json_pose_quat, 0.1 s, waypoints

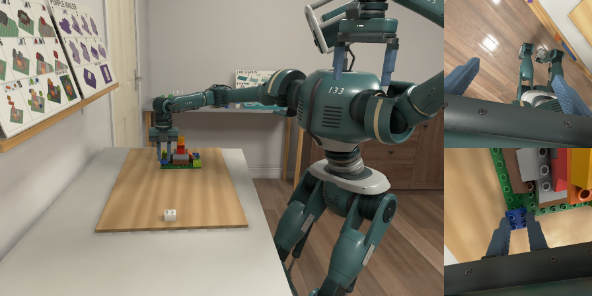R 443 -465 855, 0 0 -100, -87 49 0, 24. L 325 273 1236, 0 0 -100, 0 -100 0, 110. Base. Camera 1038 750 1310, -56 -78 -29, -82 58 3
{"right": {"position": [0.443, -0.465, 0.855], "rotation": [0.002, 0.506, -0.863, 0.001], "gripper": 0.024}, "left": {"position": [0.325, 0.273, 1.236], "rotation": [0.000, 1.000, 0.000, 0.000], "gripper": 0.110}, "base": [0.000, 0.000, 0.000]}

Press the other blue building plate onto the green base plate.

{"right": {"position": [0.441, -0.465, 0.854], "rotation": [0.002, 0.504, -0.864, 0.000], "gripper": 0.011}}
